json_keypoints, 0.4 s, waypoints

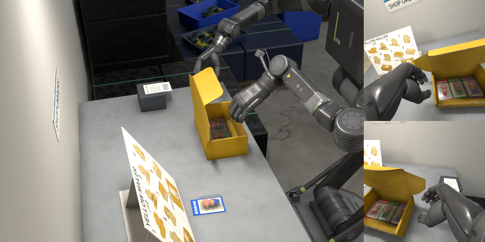R 504 -222 162, 4 59 -80, 100 -9 -2, 38, tips 15 21 124, 21 74 125, 4 74 125, -12 73 122, -28 76 109. L 468 97 201, 10 -32 -94, -96 -29 0, 22, tips 15 -29 125, 21 -65 125, 4 -65 125, -13 -66 121, -27 -68 109. Base. Camera 842 1338 1085, -11 -81 -58, -98 17 -5
{"right": {"points": [500.1, -293.6, 258.5, 475.8, -219.8, 162.6, 533.2, -224.9, 161.5], "thumb": [15.4, 21.5, 124.1], "index": [21.1, 73.9, 125.1], "middle": [4.0, 74.3, 125.4], "ring": [-12.4, 73.0, 122.0], "little": [-27.5, 75.7, 109.0]}, "left": {"points": [455.8, 135.7, 314.6, 447.7, 91.4, 201.4, 487.6, 103.5, 201.5], "thumb": [15.0, -28.5, 124.6], "index": [20.9, -65.0, 125.0], "middle": [4.0, -65.4, 125.1], "ring": [-12.6, -65.9, 121.3], "little": [-27.2, -67.8, 109.2]}, "base": [0.0, 0.0, 0.000]}

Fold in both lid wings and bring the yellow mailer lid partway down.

{"right": {"points": [518.4, -335.6, 274.0, 502.3, -253.7, 184.3, 551.1, -258.8, 184.4], "thumb": [14.4, 23.4, 124.1], "index": [21.0, 71.9, 126.1], "middle": [4.0, 72.0, 125.3], "ring": [-12.4, 69.6, 122.0], "little": [-27.5, 72.1, 109.0]}, "left": {"points": [507.9, 239.1, 309.0, 498.2, 174.8, 206.0, 538.4, 185.1, 204.2], "thumb": [14.9, -28.6, 124.6], "little": [-27.9, -67.7, 109.3]}, "base": [0.1, 0.0, 0.000]}
